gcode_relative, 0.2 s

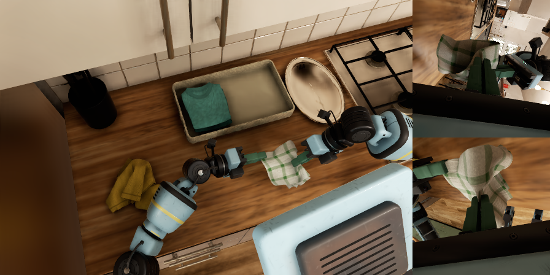R 489 -77 1065, 0 54 -84, -1 -84 -54, 3. L 545 10 1040, 0 -98 -18, 1 -18 98, 2. Base. Camera 253 279 1944, 40 -13 -91, -29 -96 1

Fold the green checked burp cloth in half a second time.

T1 G91 G1 X-0.2 Y-9.6 Z0.7 A-8.0 B0.0 C0.0 S4.4
T2 G91 G1 X0.8 Y-5.0 Z4.0 A0.0 B0.0 C0.0 S5.1
